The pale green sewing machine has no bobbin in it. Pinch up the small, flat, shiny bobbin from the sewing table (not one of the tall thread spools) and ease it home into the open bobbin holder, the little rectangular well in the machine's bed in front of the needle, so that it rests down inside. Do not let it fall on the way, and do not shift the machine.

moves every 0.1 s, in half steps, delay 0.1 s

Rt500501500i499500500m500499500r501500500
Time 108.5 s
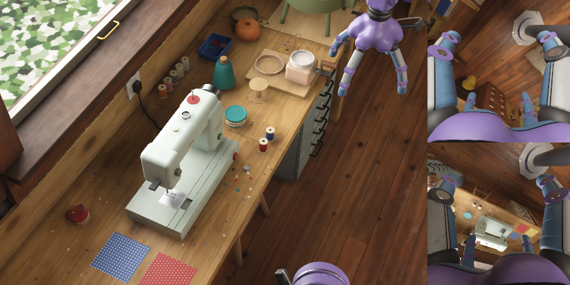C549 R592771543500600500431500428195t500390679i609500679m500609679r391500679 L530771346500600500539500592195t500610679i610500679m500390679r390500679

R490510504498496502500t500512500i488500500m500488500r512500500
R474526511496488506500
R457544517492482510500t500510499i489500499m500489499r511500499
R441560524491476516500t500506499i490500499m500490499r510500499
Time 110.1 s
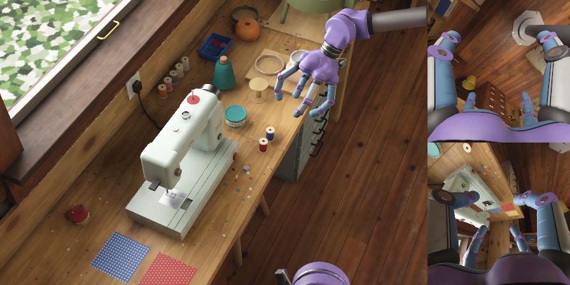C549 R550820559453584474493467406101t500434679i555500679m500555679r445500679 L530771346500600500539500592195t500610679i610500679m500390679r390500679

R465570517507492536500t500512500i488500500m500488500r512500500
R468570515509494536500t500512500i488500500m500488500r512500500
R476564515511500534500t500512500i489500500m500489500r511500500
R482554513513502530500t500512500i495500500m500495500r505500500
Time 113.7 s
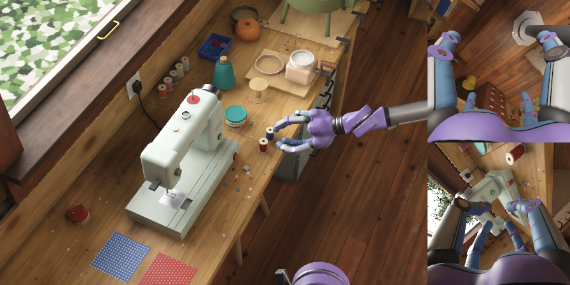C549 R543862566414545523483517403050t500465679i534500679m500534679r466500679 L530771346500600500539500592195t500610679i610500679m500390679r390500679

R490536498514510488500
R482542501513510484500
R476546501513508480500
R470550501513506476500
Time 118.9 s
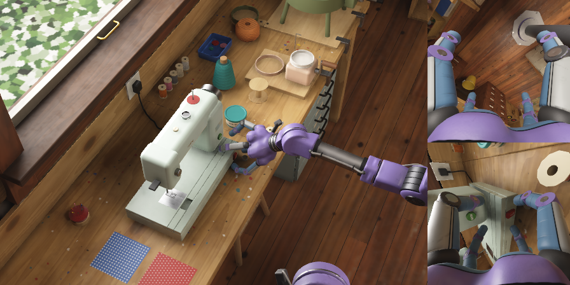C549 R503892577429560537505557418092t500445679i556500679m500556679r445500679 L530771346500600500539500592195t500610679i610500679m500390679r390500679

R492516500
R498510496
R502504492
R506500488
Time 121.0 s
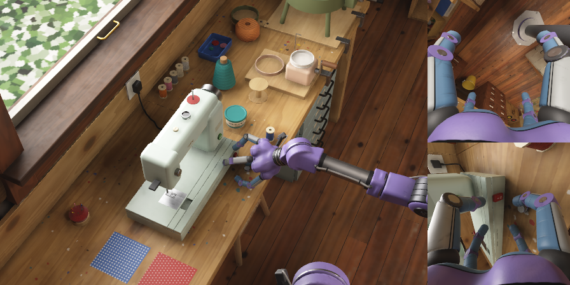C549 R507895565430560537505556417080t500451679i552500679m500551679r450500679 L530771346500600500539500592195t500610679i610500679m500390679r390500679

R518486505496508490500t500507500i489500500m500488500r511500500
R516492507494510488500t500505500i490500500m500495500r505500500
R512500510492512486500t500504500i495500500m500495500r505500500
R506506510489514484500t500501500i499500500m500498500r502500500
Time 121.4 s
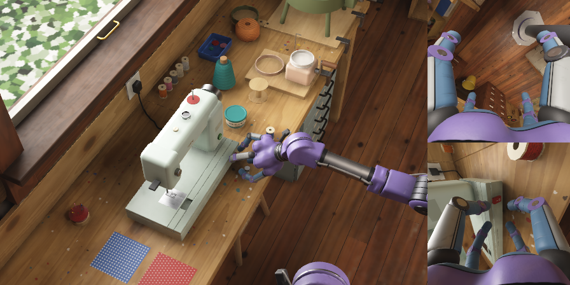C549 R511893567437567539503552415055t500463679i537500679m500537679r463500679 L530771346500600500539500592195t500610679i610500679m500390679r390500679

R502508508489514484500t500505498i493500497m500491497r510500497
R502510508494510488500t500501500i499500500m500499500r501500500
R502506506496508490500t500504499i494500498m500495498r506500498
Rt500499501i502500501m500503501r496500501
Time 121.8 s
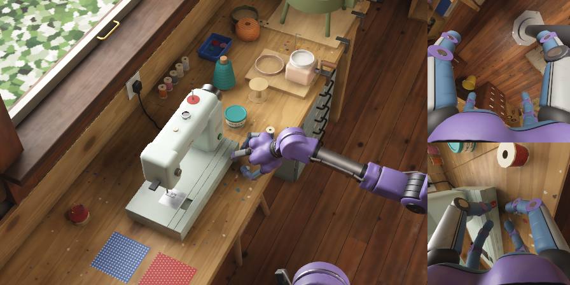C549 R512895568446575539500547412046t500466678i533500677m500532677r469500678 L530771346500600500539500592195t500610679i610500679m500390679r390500679

R498500500r497500501
R500502500
Ri501500501
R500502500
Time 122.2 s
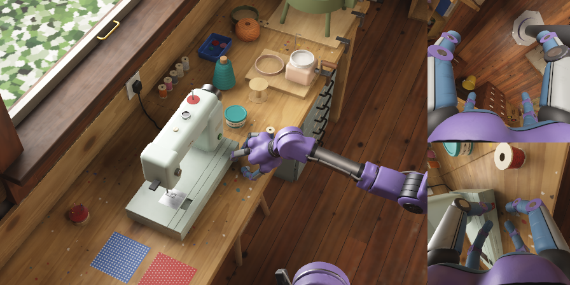C549 R512895569449576539500546411049t500466679i535500678m500534678r466500679 L530771346500600500539500592195t500610679i610500679m500390679r390500679

R500512500
R500522502
R498526500
R498522500
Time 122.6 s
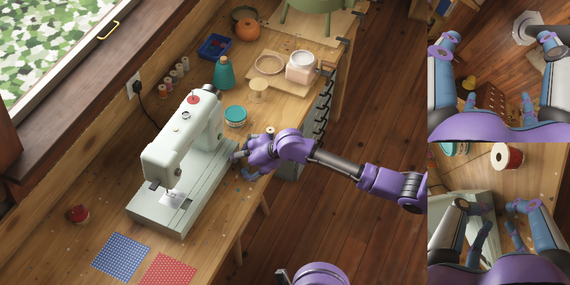C549 R512898569449577539500546411049t500466679i535500679m500534678r466500679 L530771346500600500539500592195t500610679i610500679m500390679r390500679

R500516500
R502512500
hold
hold
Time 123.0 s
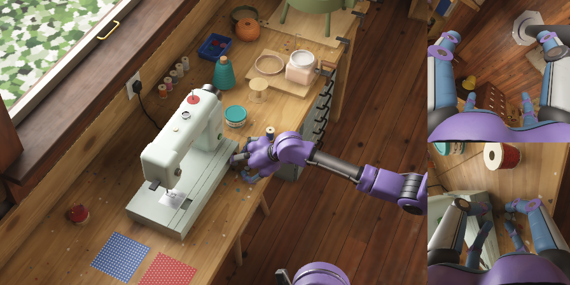C549 R512901569449576539500546411048t500466679i534499678m499534678r466500679 L530771346500600500539500592195t500610679i610500679m500390679r390500679

Ri502501501m501501501
Rm501502501
Rt500505500i497501501m501497501r505500500
Ri496501501
R500502502t500505500i496501500m501496501r505500500
Rt500505500i495501500m501496500r505500500
Rt500505500i495501500m501495500r505500500
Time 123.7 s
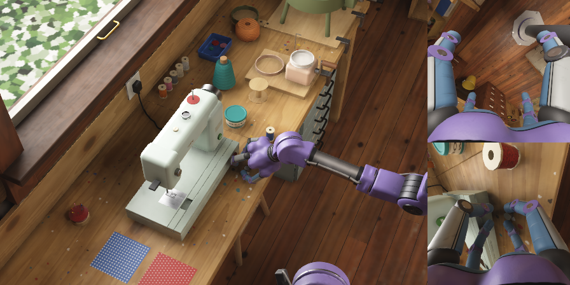C549 R512901569449577539500546411040t500471679i530499679m499530679r470500679 L530771346500600500539500592195t500610679i610500679m500390679r390500679

R500500500t500505500i495500500m500495500r506500500
Rt500505500i494500500m500495500r506500500
Rt500505500i499500500m500499500r506500500
Rt500505500r506500500
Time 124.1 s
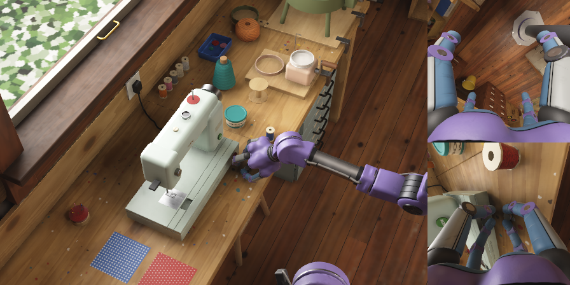C549 R512902569449576539500546411028t500478679i525499680m499525679r477500679 L530771346500600500539500592195t500610679i610500679m500390679r390500679

R500494500t500505500m501501499r506500499
R500486500t500505500i500501499r506500499
R500472500t500505500r506500500
R500458500t500505500r505500500
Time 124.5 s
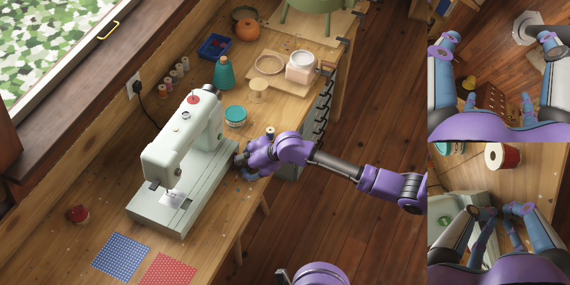C549 R512900569449576539500546411023t500483679i525499679m500526679r483500679 L530771346500600500539500592195t500610679i610500679m500390679r390500679

R492448492t500505500r505500500
R481446481498498500500t500505500r506500500
R463452459498494500500t500506499r506500499
R444462438500492500500t500502498i498500499m500498499r504499497
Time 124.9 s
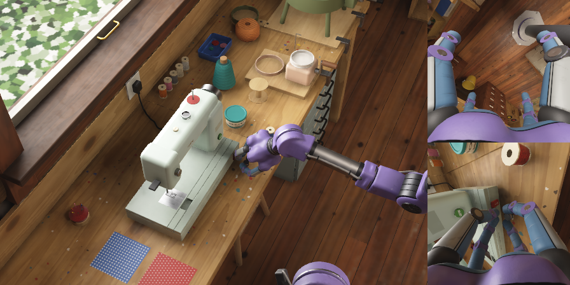C549 R511890567449576539500546411018t500489680i526500679m500527679r488501680 L530771346500600500539500592195t500610679i610500679m500390679r390500679

R431468424500492500500t500503497i495500498m500495498r506499496
R427472418500490500500r505498496
R427474418500490500500t500504498i495501498r506498497
R427474420500490500500m501496499
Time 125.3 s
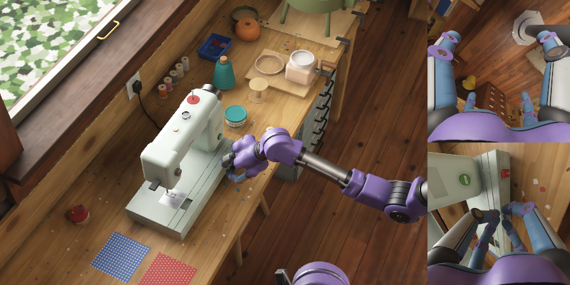C549 R497883552446577535506545411015t500490678i523499678m499525678r490502679 L530771346500600500539500592195t500610679i610500679m500390679r390500679

R425478422500490500500t500503499
R425488424500492500500r505498497
R426498430500494500500t500502499m502497499
R428504440500496500500i497502499
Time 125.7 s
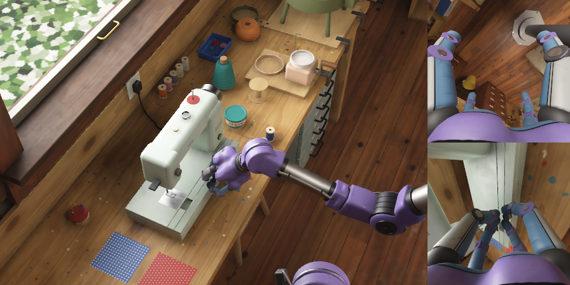C549 R481879536444577532512545412013t500491678i523498678m498524678r490503679 L530771346500600500539500592195t500610679i610500679m500390679r390500679

R436508450500496500500r505498498
R445510458r504498498
R457514471500498502500
R469520485
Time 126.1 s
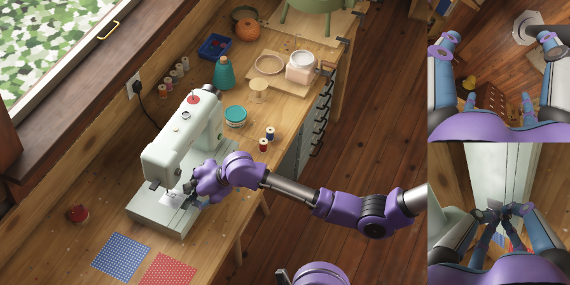C549 R467880525444577530515545412013t500491678i523498678m498524678r489503679 L530771346500600500539500592195t500610679i610500679m500390679r390500679

R482524497r504499498
R488520500t500501499
R494512502
R498506502
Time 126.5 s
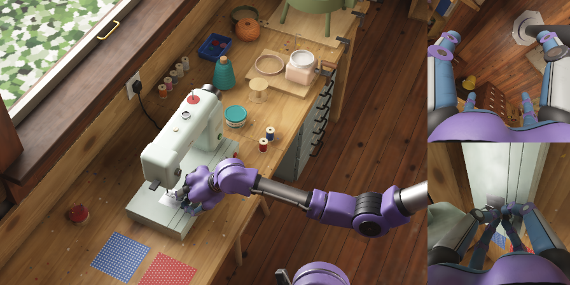C549 R462884523443577530515545412013t500491678i523498678m498524678r489503679 L530771346500600500539500592195t500610679i610500679m500390679r390500679

Rt500501499
hold
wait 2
R498504500
R498508500
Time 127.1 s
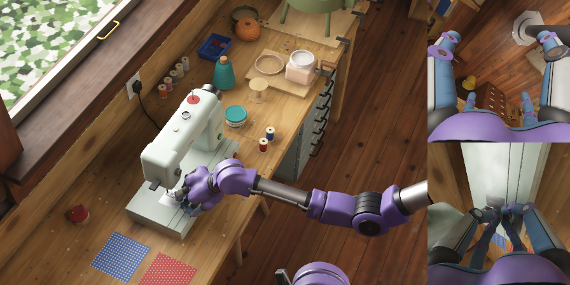C549 R462885523443576530515545412014t500491678i523498678m498524678r490503679 L530771346500600500539500592195t500610679i610500679m500390679r390500679

R498510500
R498510500
R498510500
R500510500
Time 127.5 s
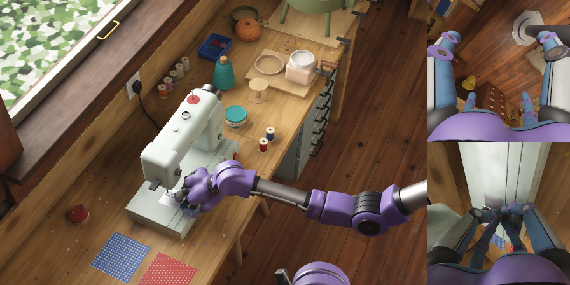C549 R461887523443577530515545412014t500491678i523498678m498524678r490503679 L530771346500600500539500592195t500610679i610500679m500390679r390500679

hold
hold
Rt500501499
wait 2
Rr503499498
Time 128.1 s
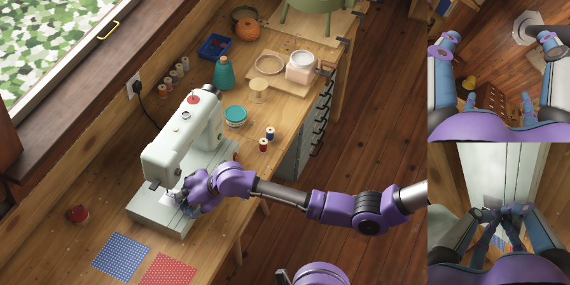C549 R461888523443576530515545412013t500490678i522498678m497523678r490503679 L530771346500600500539500592195t500610679i610500679m500390679r390500679

Rt500500499r502499498
Rt500492501i501502500m503502500r494499500
R498500502t500482502i506502501m503506501r483499501
R498498502t500480501i508502501m503507501r479500501
R498496500i508502501m502507502r484500501
R500496500i508502502m502507502r492499501
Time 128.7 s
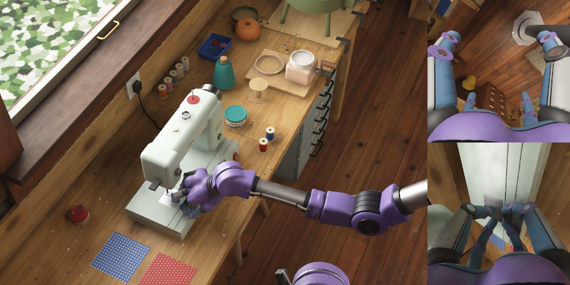C549 R461888523443576530515545412032t500474679i525499678m499525677r476502679 L530771346500600500539500592195t500610679i610500679m500390679r390500679

R500496500t500499500i508502502m501507502r498499500
R500496500m501507502
Ri507501502
R498498500r500498500
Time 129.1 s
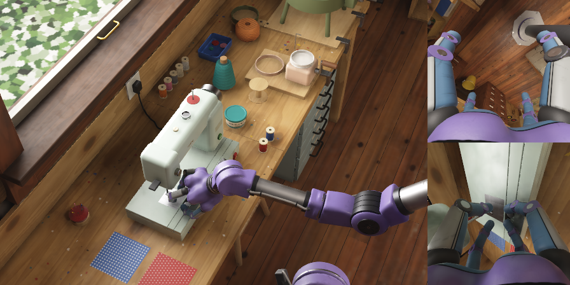C549 R461887523443576530515545412041t500469679i529501678m501529678r469502679 L530771346500600500539500592195t500610679i610500679m500390679r390500679

Rt500501500i506500502m500505502r501497500
Rm499505502
Ri505499502
R502498500t500497500i509499502m498509502r496498499
R508494498m498510502
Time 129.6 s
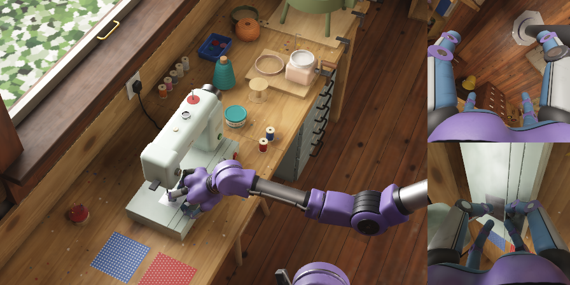C549 R461886523443576530515546412041t500470679i531501678m501530678r470501679 L530771346500600500539500592195t500610679i610500679m500390679r390500679

R516486493i509499502m498510501r495498499
R526478491r497498500
R536466491i499500500m500499500
R550460496i495500499m501495499
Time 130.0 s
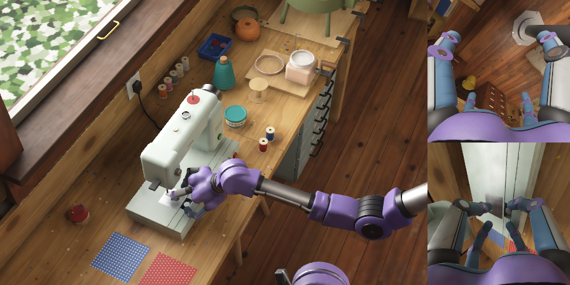C549 R466882522443576530515546412054t500467679i539500680m499540680r465499678 L530771346500600500539500592195t500610679i610500679m500390679r390500679

R558458502m501494499r501501501
R560460506i496500499
R554464506
R548468506
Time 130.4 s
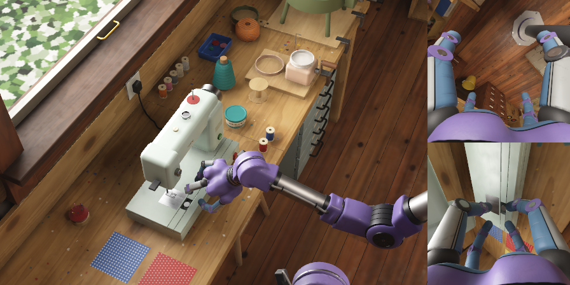C549 R477874522442576530515546412048t500467679i534500679m500534679r465500679 L530771346500600500539500592195t500610679i610500679m500390679r390500679

R540474505500500498500
R532480503
R522486503
R510494502
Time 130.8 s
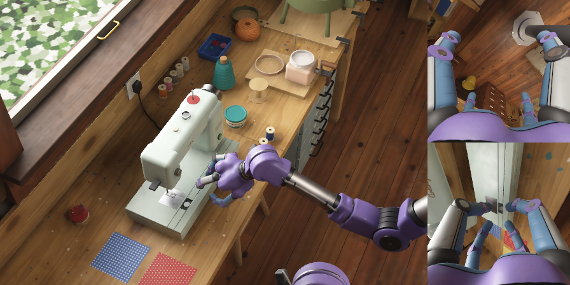C549 R485869523443576530515546412048t500467679i534500679m500534679r466500679 L530771346500600500539500592195t500610679i610500679m500390679r390500679

hold
hold
R500500500
hold
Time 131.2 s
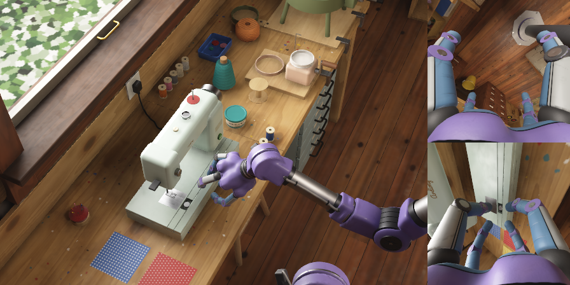C549 R486869523443577530515545412048t500467679i534500679m500534679r466500679 L530771346500600500539500592195t500610679i610500679m500390679r390500679

hold
hold
hold
hold
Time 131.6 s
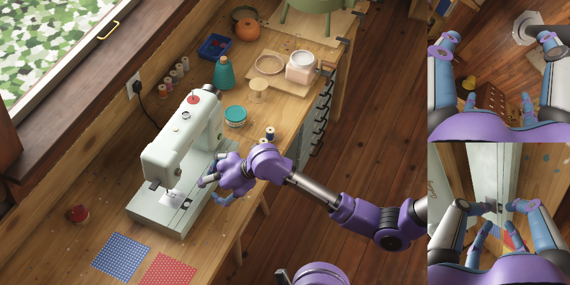C549 R486869523443577530515545412048t500467679i534500679m500534679r466500679 L530771346500600500539500592195t500610679i610500679m500390679r390500679

hold
hold
hold
hold
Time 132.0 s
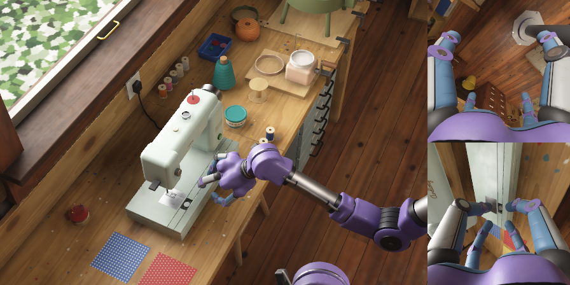C549 R486869523443577530515545412048t500467679i534500679m500534679r466500679 L530771346500600500539500592195t500610679i610500679m500390679r390500679

done
